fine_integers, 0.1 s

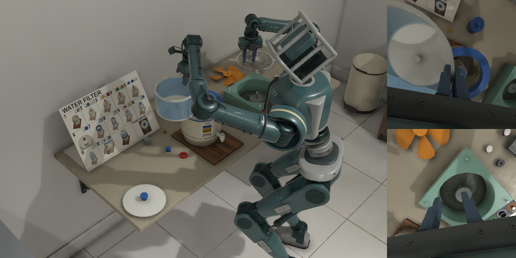R 339 -398 927, 0 0 -100, -87 -50 0, 37. L 505 49 1045, 17 -5 -98, -25 -97 1, 5. Base. Camera -133 1730 2297, 26 -72 -64, -94 -34 0
33933,-39835,92683,-27174,15687,-50,3660,50466,4881,104531,30725,-3917,2795,531,0,0,0

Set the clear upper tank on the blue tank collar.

33925,-39842,92669,-27168,15683,-55,3660,47758,535,104951,30768,-3973,2813,503,0,21,1
